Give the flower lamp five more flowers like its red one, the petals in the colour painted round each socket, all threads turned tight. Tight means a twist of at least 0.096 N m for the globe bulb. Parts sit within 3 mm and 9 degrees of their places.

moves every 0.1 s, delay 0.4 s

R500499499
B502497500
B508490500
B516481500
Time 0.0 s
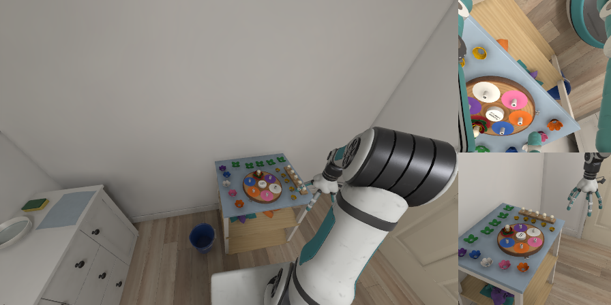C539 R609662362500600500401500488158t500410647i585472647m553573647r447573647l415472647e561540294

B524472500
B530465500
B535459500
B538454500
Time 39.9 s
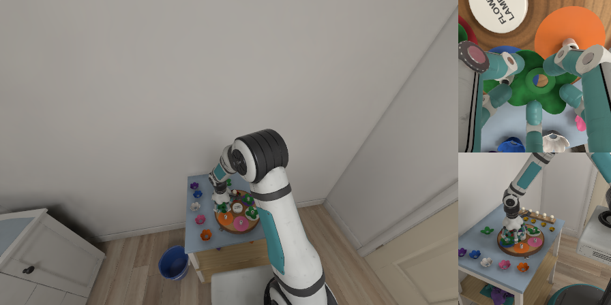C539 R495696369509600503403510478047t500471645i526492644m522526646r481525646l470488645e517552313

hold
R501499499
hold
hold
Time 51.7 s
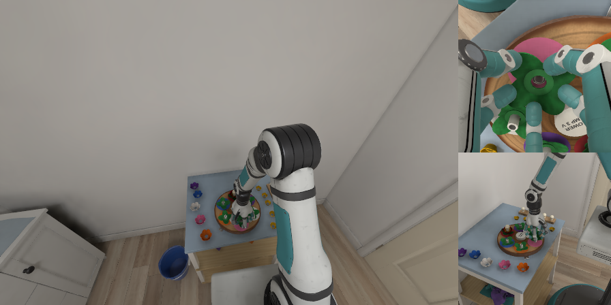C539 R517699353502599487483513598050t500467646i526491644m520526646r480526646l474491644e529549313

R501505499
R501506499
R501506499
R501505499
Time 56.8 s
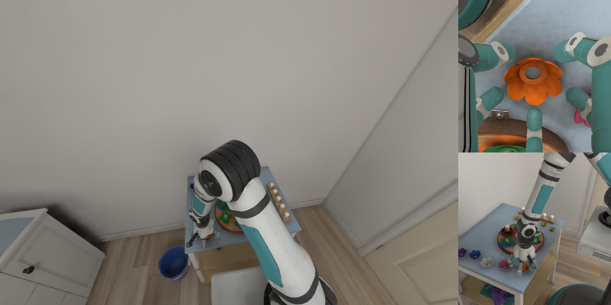C539 R470711340500600506493494600069t500458647i540487647m525535646r475535646l460487647e501555306

Rt500504500i497501500m499498500r502498500l503501500
Rt500505500i493502500m497495500r504495500l506502500
Rt500505500i495502500m495492500r506493500l505501500
Rt500505500i495502500m498497500r502497500l505502500
Rt500505500i495502500m497497500r502496500l505502500
Rt500501499i497501499m499499499r501498499l502501499
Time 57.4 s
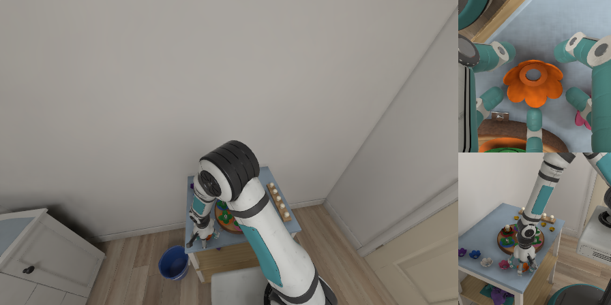C539 R470711340500600506493494600066t500460647i539487647m524534646r476534646l461487647e501556306

Rt500502498i495501498m497496498r503496498l504501498
hold
R501496500m498496499r503497499
R501491500t500502500i497502499
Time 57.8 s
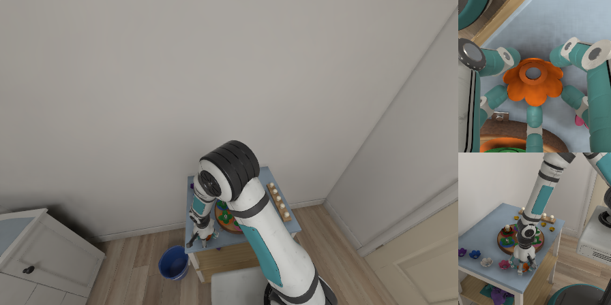C539 R470711340500600506493494600056t500465646i534489647m521530646r478529646l465489647e501556306

R504483502500499501500l503502499
R509473506m497497499
R517469512500498500500
R525472520500497500500
R532481527500497499500
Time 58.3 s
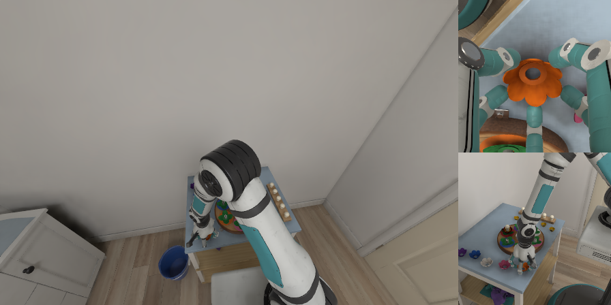C539 R470709340500600506493494600055t500465646i534489646m521529646r479529646l466489646e503553305

R536490531500497499500
R536496531500497500500
R532499527500497500500i498500499r502497499
R524503520501497499500t500502499i497501499r502497499l503501499
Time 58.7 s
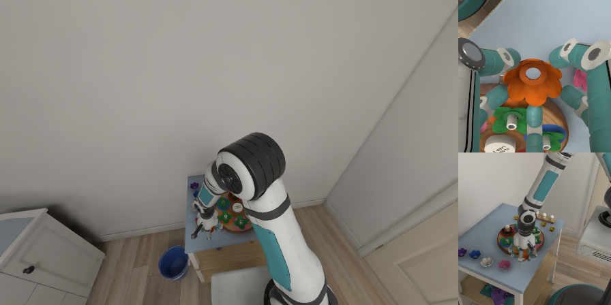C539 R479697347499600506489494599055t500465646i534489646m521529646r479529646l466489646e514547303

R515507512501498499500
R508506506
Rl502500500
hold
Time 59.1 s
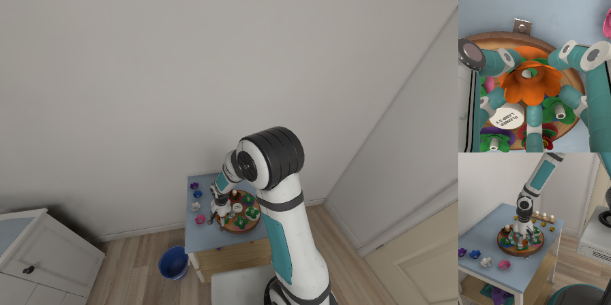C539 R493695360498600505484494599052t500466646i532490646m520527646r480528646l468490645e520548308

R501499499
Rm498497499l503501499
Rr503498499
R501500500501500500500
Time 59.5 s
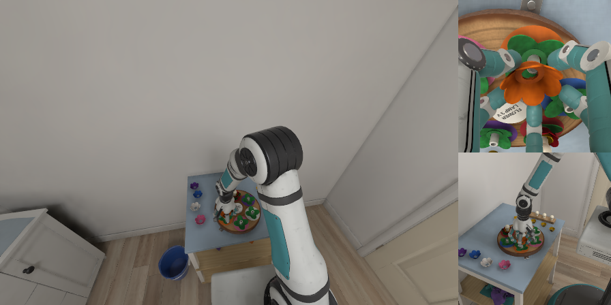C539 R496698362499600506483494598052t500466646i531490646m520527646r480527646l468490646e521549310

R501501500504499501500
R501502500506499501500
R501502501508499501500
R500503501508499501500
R500503500506500501500
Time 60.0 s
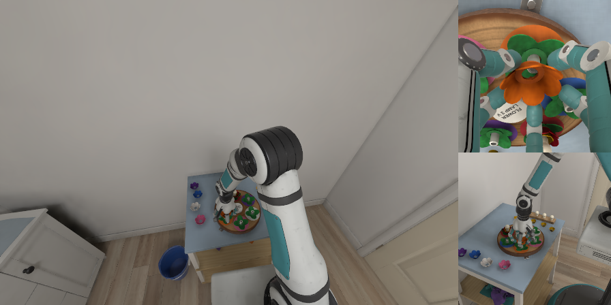C539 R496698363499600507483493598052t500466646i531490646m520527646r480528646l468490646e520549310

R500502500505500501500t500501500
hold
R501500499
hold
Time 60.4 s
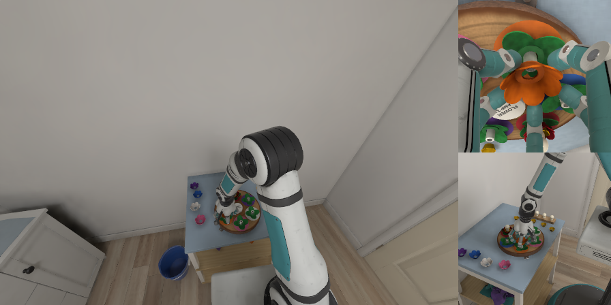C539 R496700364498598518481482597052t500466646i531490646m520527646r480528646l468490646e520548309

Ri498501500
hold
R501501499
R501503499r502498499
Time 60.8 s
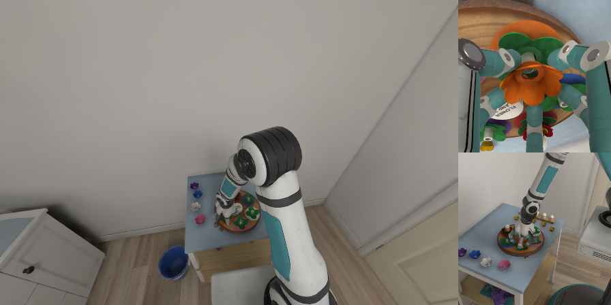C539 R496700364497598521482479596052t500466646i531490646m520527646r480528646l468490646e519548309

R501504500l502501500
R501504500
R501504499
R501504499l502501499
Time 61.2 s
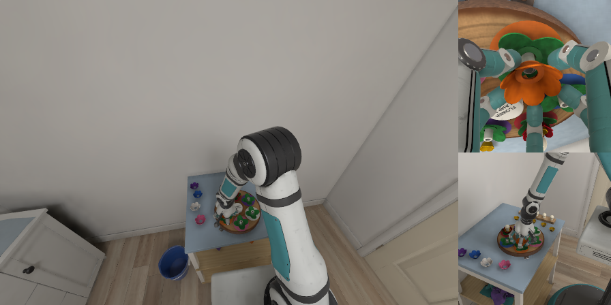C539 R496701364497598521481479596052t500466646i532490646m520527646r480528646l468490645e519549310

hold
R501500499
hold
hold
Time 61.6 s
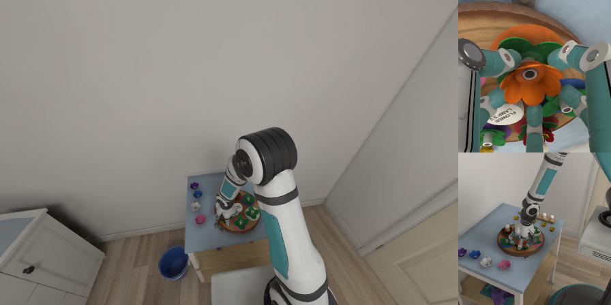C539 R496703364497598521482479596052t500466646i532490646m520527646r480528646l468490646e518550311

Rm499499500r501498500
Rt500501500i499500500r500499500l501500500
Rt500499500i501500500m500501500r500501500l499500500
Rr500501500
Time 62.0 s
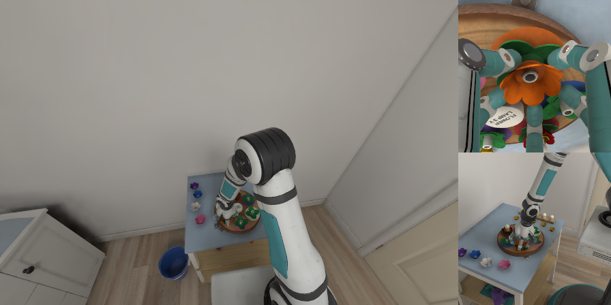C539 R496704364497598521482479596052t500466646i532490646m520527646r480527646l468490646e518550311

Rt500499500i501500500m501501500r500501500l499500500
Rt500498500i501499500r499501500l499499500
Rt500496500i503499500m502502500r498503500l497499500
Rt500493500i508497500m504506500r496506500l493498500
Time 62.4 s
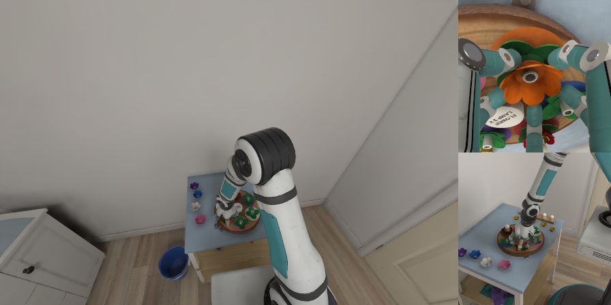C539 R496704364497598521482479596054t500465646i533490646m521528646r479528646l467490646e518550311

Rt500494500
Rr497504500l495498500
Rm501502500
hold
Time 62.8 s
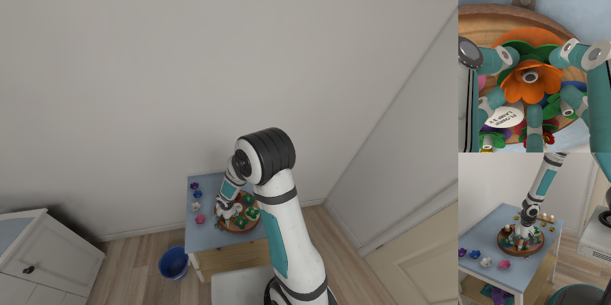C539 R496704364497598521482479596061t500461646i536488646m523530646r478531646l464489646e518550311

R501499499500501500500t500499500
R501499499498501500500l499500500
R501499499497500500500m500501500
R502499499495500499500
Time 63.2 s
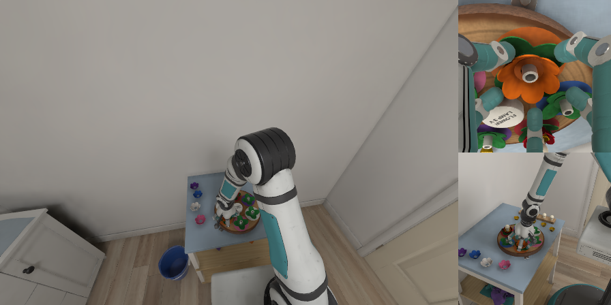C539 R496704364497598521482479596069t500458646i541487646m525534646r475535646l460487646e518550311

R502499498493500499500
R501499498492500499500
R501499498492500500500
hold
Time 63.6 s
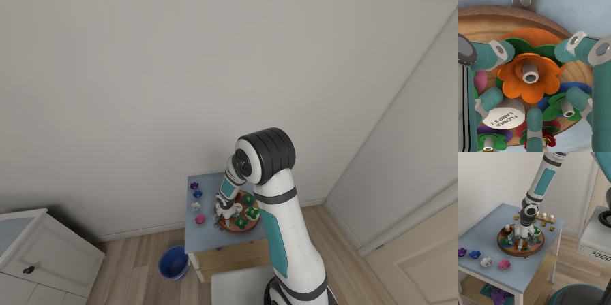C539 R496704363498599517482483597070t500457646i541487646m525535646r475535646l459487646e518551312

R500499499499500500500
hold
R501499499
hold
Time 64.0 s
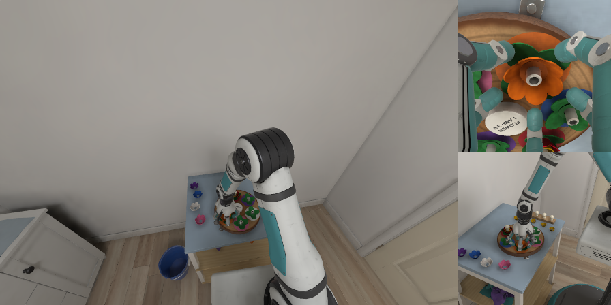C539 R496704363498600506482493598070t500457646i541487646m525535646r475535646l459487646e519552314

hold
hold
R502499499
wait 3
R501493500t500502500i498501500m499498500r501498500l502501500
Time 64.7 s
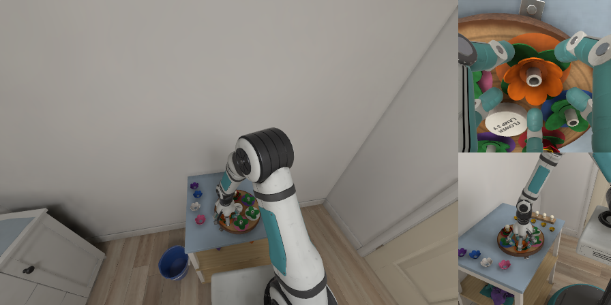C539 R496704362499600506482494598070t500457646i541487646m525535646r475535646l459487646e519552314

R500487499i496501500m498497500r502497500l503501500
R494484499500501500500t500500501i499500500m500500501r500500501l500500501
R486485498500502500500t500500501i499500500m500499500r500499500l500500501
R473491498500504500500t500503499i496502499m498496499r503496499l504501499
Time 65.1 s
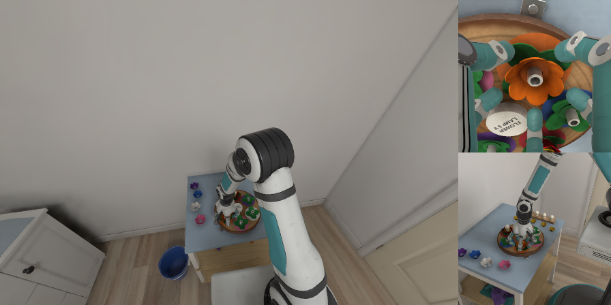C539 R496703362499600506482494598070t500457646i541487646m525535646r475535646l459487646e519551313

R463497498500506500500t500501500i501500500m500499500r501499500l501500500
R456499497500507500500i501500500
R454499496500508501500
R456499496500508501500r499501500
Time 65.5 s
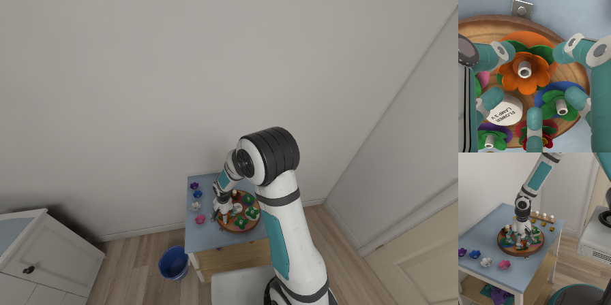C539 R489697362499600506486493599066t500459647i538488646m524533646r476533646l461487646e517549309

R461500497500506500500m500501500
R471504498500504500500
R483507498500503501500
R493505499
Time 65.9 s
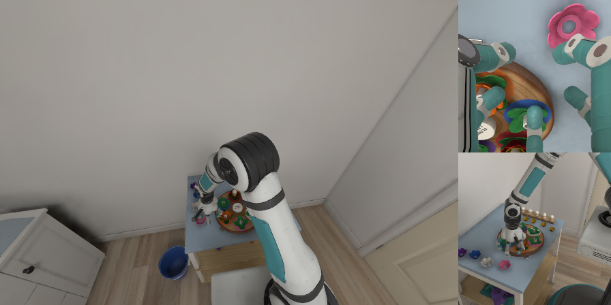C539 R469697361500600506497494600065t500459647i538488646m524532646r476533647l461487647e508553309

hold
hold
hold
R501505499t500499500i502499500m501501500r499501500l498499500
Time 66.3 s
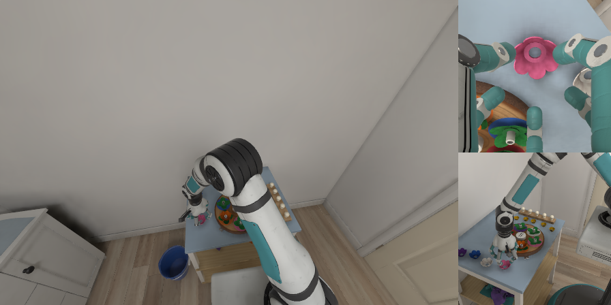C539 R460700361500600506502494600066t500459647i539488646m524533647r476533646l461487647e503557310

R500512500
R500516500l499500500
R500516499
R501515499
R501512499
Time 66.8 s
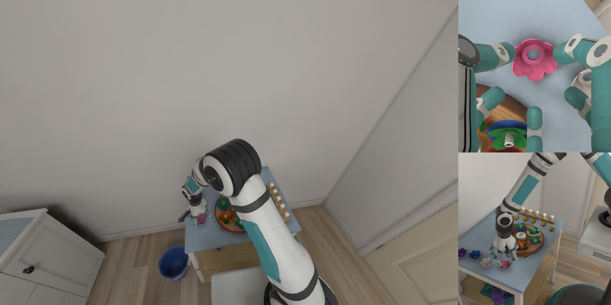C539 R460701361500600506502494600067t500458647i539487646m524534647r476533646l460487647e501558311

R501508499
R500504499
R501502499
hold
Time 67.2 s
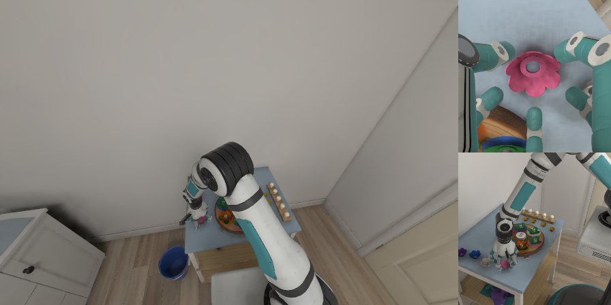C539 R460709361500600506502494600068t500458647i540487646m525534647r475534647l459487647e499563314

hold
hold
Rt500504500i497501500m498497500r502497500l503501500
Rt500505500i494502500m496494500r504495500l507502500
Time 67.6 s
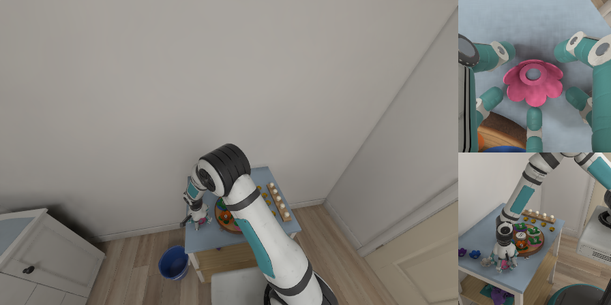C539 R460711361500600506502494600068t500458647i540487646m525534647r475534647l459487647e498564315

Rt500505500i491503500m497496500r503496500l506502500
Rt500505500i496501500m497496500r503496500l505501500
Rt500505500i496501500m497496500r503496500l502500500
Rt500502499i498501499m498498499r502498499l503501499
Rt500502498i495502498m497496498r503496498l505502498
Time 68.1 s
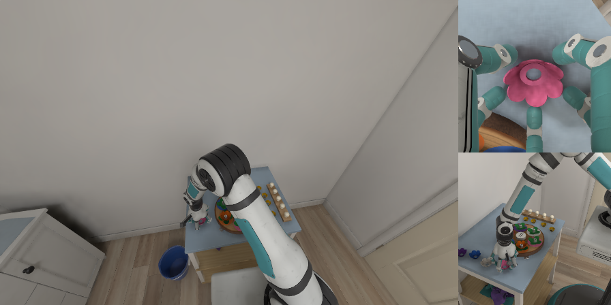C539 R460711361500600506502494600059t500462647i535488646m522530647r478530647l464489647e498564315

hold
R501496500
R501491500t500502500i496501499m498497499r502497499
R505483499499499500500
R511473498
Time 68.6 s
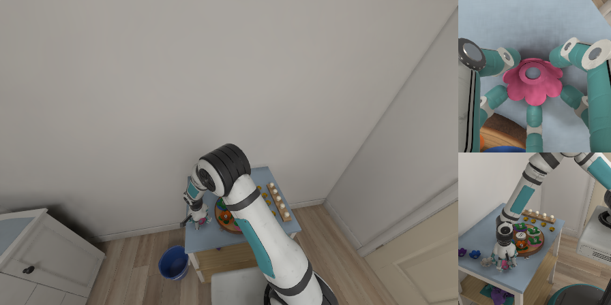C539 R460711361500600506502494600055t500465646i534489646m521529646r479529646l466489646e498564315

R522469497500498500500
R533472496500497500500
R542480495500496500500
R549490495500496500500
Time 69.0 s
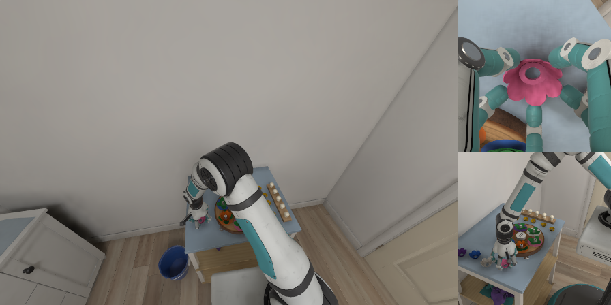C539 R461706361500600506501494600055t500465646i534489646m521529646r479529646l466489646e502559312

R552496495500496500500
R553498494500495500500
R553499494500495499500
R553500494500495499500
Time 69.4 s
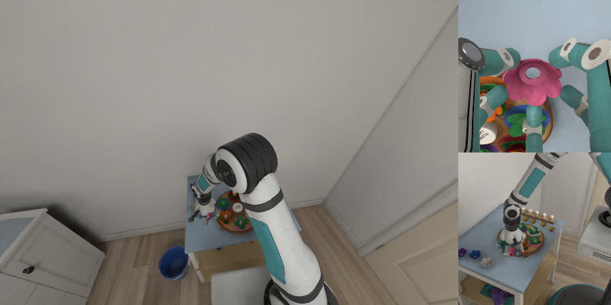C539 R476695359499600506496494600055t500465646i534489646m521529646r479529646l466489646e514549307

R549500495500496500500
R542500496501497500500
R531503496501497499500
R520506497500498499500
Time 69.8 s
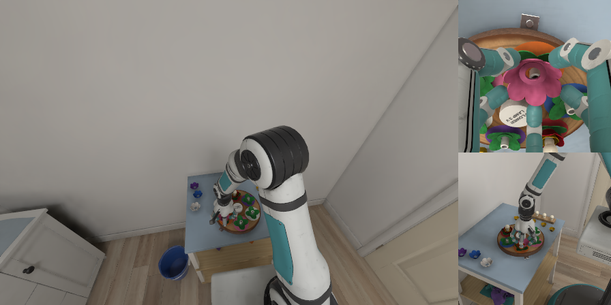C539 R499695357499600506489494599055t500465646i533489646m521529646r479529646l466489646e525545305

R511506498
hold
hold
R501499499
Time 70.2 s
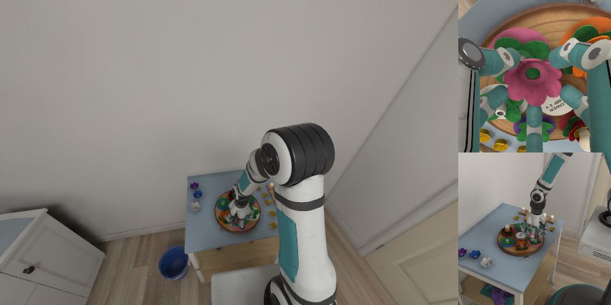C539 R515696355498600506484494598055t500465646i533489646m521529646r479529646l466489646e530544306

hold
R501500500
R501501500
R501503499
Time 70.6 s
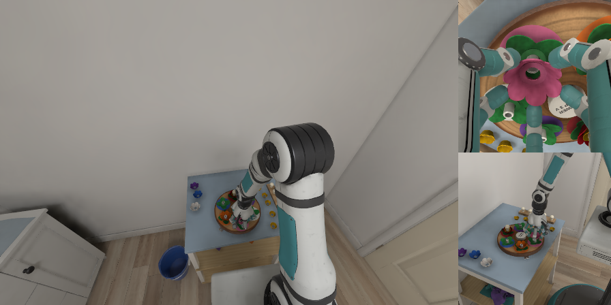C539 R517698355499600506483494598055t500465646i533489646m521529646r479529646l466489646e531544306

R501504499r503498499l503500499
R501504499
R501504499
R501504499
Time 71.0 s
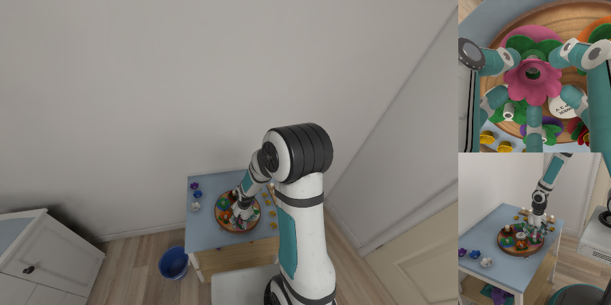C539 R517699355499600506484494598055t500465646i533489646m521529646r479529646l466489646e530545307

R501505499
R501507499
R501507499
R501505499
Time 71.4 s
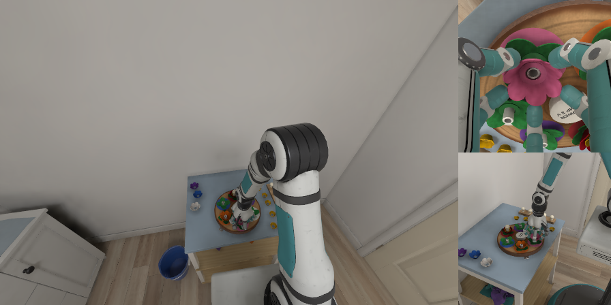C539 R517701355499600506484494598055t500465646i533489646m521528646r479529646l466489646e530546309

hold
hold
hold
Rt500501500i498501500m499499500r501499500l501500500
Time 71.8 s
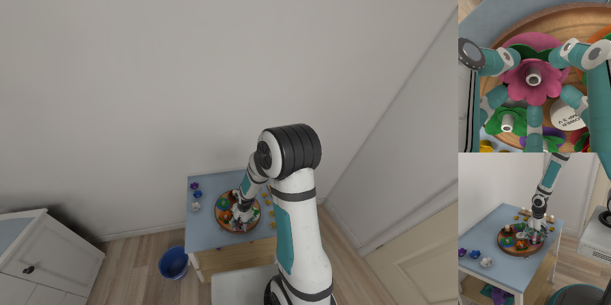C539 R517704355499600506484494598055t500465646i533489646m521528646r479529646l466489646e529548312

Rt500499500i499500500m500499500r500499500l501500500
Ri501500500m500501500r500501500l499500500
Rt500499500m501501500r500501500
Rt500499500i501500500r499501500l499500500
Rt500498500i501499500m501501500r499501500l498499500
Rt500497500i503499500m502503500r498503500l497499500
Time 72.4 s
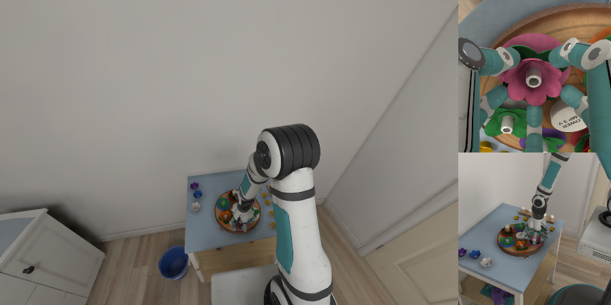C539 R517704355499600506484494598056t500464646i534488646m522529647r479529646l466488646e529548312

hold
Rt500498500
Rt500498500l499500500
R501495500i501500500l499500500
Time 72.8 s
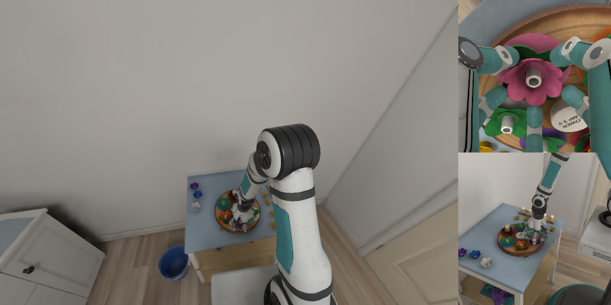C539 R517704355499600506484494598060t500462646i536488646m523531647r477531647l464488646e529548312

R501489500
R497483501i501500500
R490479503500499500500
R478482508
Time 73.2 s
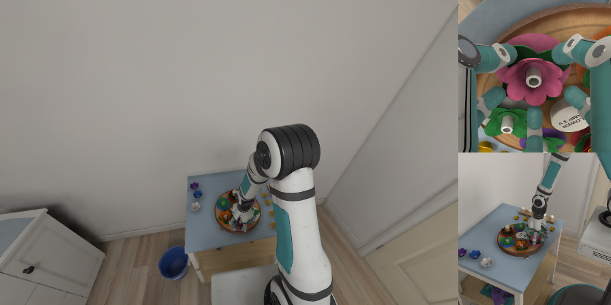C539 R517703355499600506484494598065t500459647i538487646m524533647r476533647l462487646e529547311

R466491513500498500500
R458498516
R455499517500498500500
R454499517
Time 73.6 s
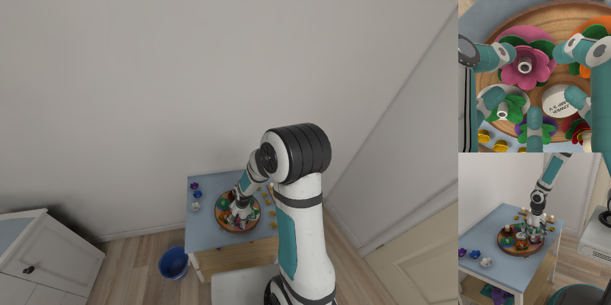C539 R512696357499600506483494598065t500459647i539487647m524533647r476533647l462487646e529544306

R454499517500498501500
R454499517500498501500
R454499518500498501500
R454499518501498501500
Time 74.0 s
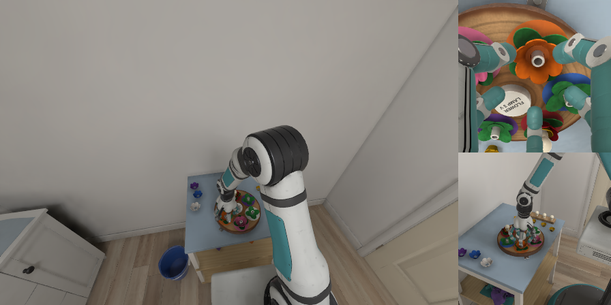C539 R492695365500600506480494598065t500459647i539487647m524533647r476533647l462487646e519549309

R454499517501498501500
R455500516500498501500
R458502516
R466505513500499500500
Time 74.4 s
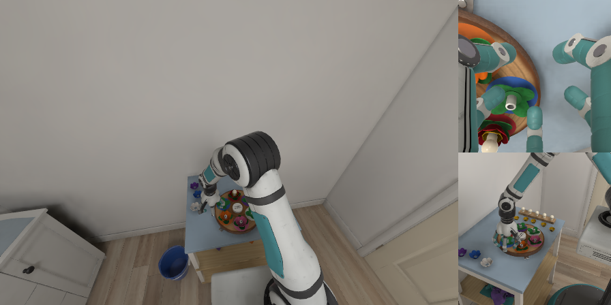C539 R471695373499600506477494597065t500459647i539487647m524533647r476533647l462487646e510556314

R477510508
R488509505501499501500
R496504501
hold
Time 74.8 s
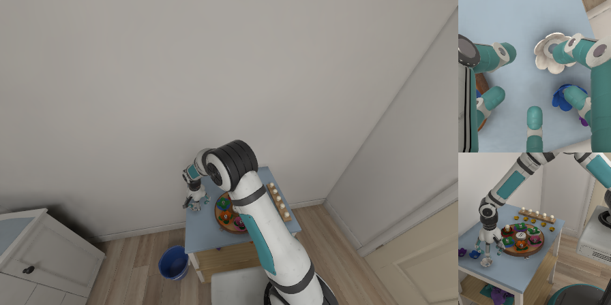C539 R453697380499600505475495597065t500459647i539487647m524533647r476533647l462487646e500565318

hold
hold
R501505500t500498500i502500500m501502500r499502500l498500500
R500512499500499500500
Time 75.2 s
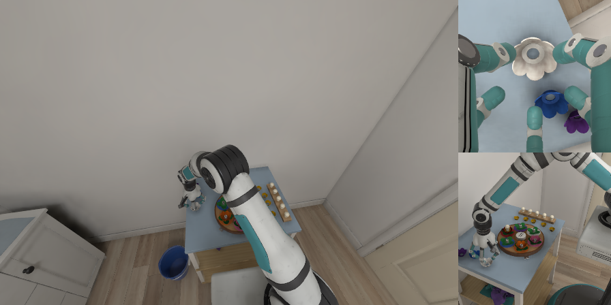C539 R449700381498600506474494596065t500459647i539487647m524533647r476533647l462487646e498568319

R500516499t500499500r499501500
R500516499
R501514499
R501511499
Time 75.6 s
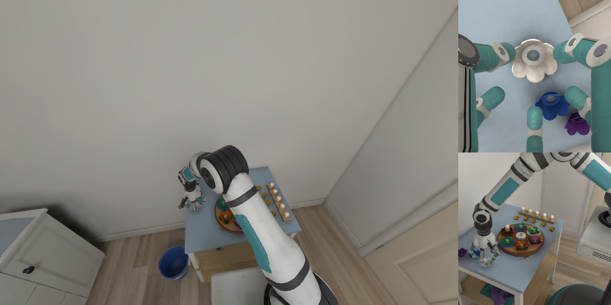C539 R449702381498600506473494596068t500458647i540487647m525534647r476534647l460487646e497570320

R501508499
R501505499
R501502499
hold
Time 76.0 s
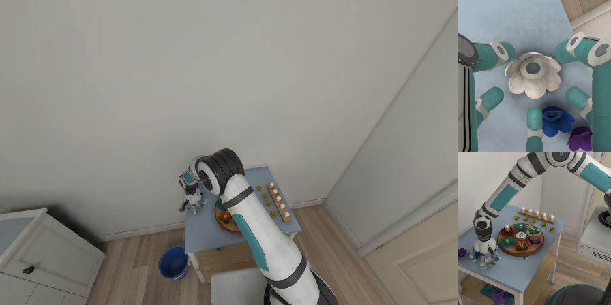C539 R449709381498600506473494596069t500457647i541487647m525534647r475534647l460487646e496574322

hold
Rt500503500i497501500m498497500r502497500l503501500
Rt500507500i493502500m495494500r504494500l506502500
Rt500510500i490503500m497496500r503496500l509503500
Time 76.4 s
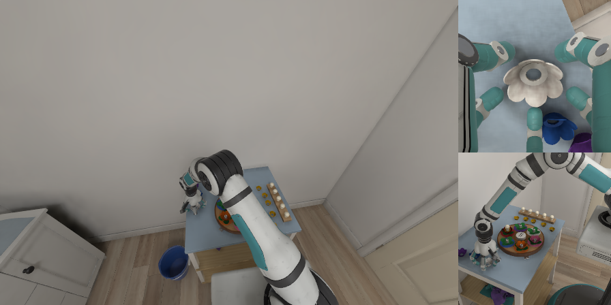C539 R449711381498600506473494596069t500457647i541487647m525534647r475534647l460487646e495575323

Rt500505500i495501500m497496500r503496500l505501500
Rt500504500i499500500m497496500r503496500l500499500
Rt500502499i495501498m496495498r503495498l505501498
R501497499i494502498m497496498r503496498
R501492499
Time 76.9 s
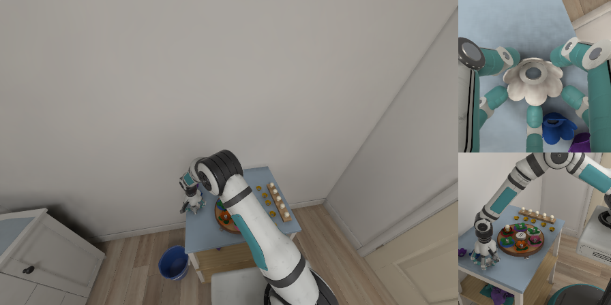C539 R449711381498600506473494596056t500465647i535489647m522530647r479530647l465489647e495575323

R504484499t500503499
R510474498m498497499l504502499
R519470497
R529472496500501500500
R538478495
